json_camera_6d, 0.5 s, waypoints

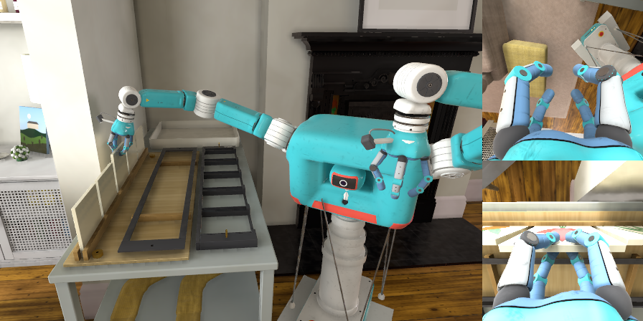R -464 -35 1168, -31 90 31, 60 -7 79, 16, tips 0 -14 122, 14 0 123, 0 15 123, -15 0 123. L 322 57 636, 0 93 36, -85 -19 49, 41, tips 0 28 123, 27 0 123, 0 -27 123, -27 0 123. Base. Camera 562, 0 -93 -36
{"right": {"position": [-0.464, -0.035, 1.168], "rotation": [-0.733, -0.437, 0.520, 0.604, -0.068, 0.794], "gripper": 0.016, "thumb": [0.000, -0.014, 0.122], "index": [0.014, 0.000, 0.123], "middle": [0.000, 0.015, 0.123], "ring": [-0.015, 0.000, 0.123]}, "left": {"position": [0.322, 0.057, 0.636], "rotation": [-0.523, 0.307, -0.795, -0.852, -0.191, 0.487], "gripper": 0.041, "thumb": [0.000, 0.028, 0.123], "index": [0.027, 0.000, 0.123], "middle": [0.000, -0.027, 0.123], "ring": [-0.027, 0.000, 0.123]}, "base": [0.000, 0.000, 0.000]}

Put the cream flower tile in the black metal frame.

{"right": {"position": [-0.422, -0.074, 1.157], "rotation": [-0.729, -0.452, 0.515, 0.600, -0.059, 0.798], "gripper": 0.000, "thumb": [0.000, -0.002, 0.115], "index": [-0.006, 0.000, 0.110], "middle": [0.000, -0.007, 0.111], "ring": [0.007, 0.000, 0.111]}, "left": {"position": [0.322, 0.057, 0.636], "rotation": [-0.523, 0.307, -0.795, -0.852, -0.190, 0.487], "gripper": 0.042, "thumb": [0.000, 0.028, 0.123], "index": [0.027, 0.000, 0.123], "middle": [0.000, -0.027, 0.123], "ring": [-0.027, 0.000, 0.123]}, "base": [0.000, 0.000, 0.000]}
